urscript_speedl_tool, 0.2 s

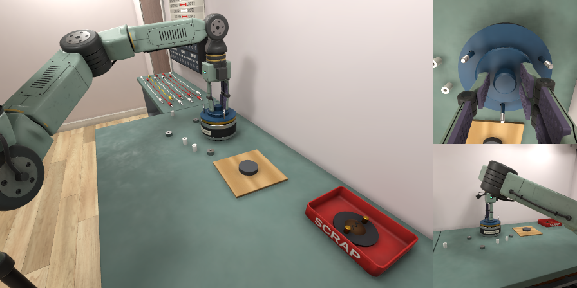R -6 286 710, 0 100 0, 89 0 46, 38. Base. Camera 403, -2 54 84, 100 4 0

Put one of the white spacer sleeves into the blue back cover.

speedl(in_tool([0.000, 0.000, -0.038, 0.00, 0.00, 0.00]), a=5)
rq_move(174)
set_base([0.000, 0.000, 0.00])
